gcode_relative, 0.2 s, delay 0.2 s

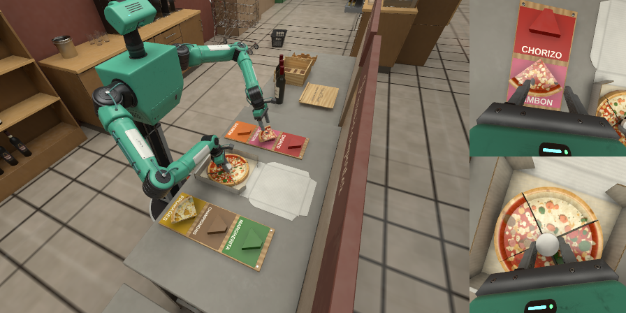R 463 -9 37, 30 17 -94, 50 -87 0, 45. L 571 307 138, 34 0 -94, -1 -100 -1, 71. Base. Camera 916 -741 984, -34 62 -71, 90 43 -5

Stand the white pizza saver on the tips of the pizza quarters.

T1 G91 G1 X0.0 Y0.0 Z-0.4 A0.0 B0.0 C0.0 S63.7
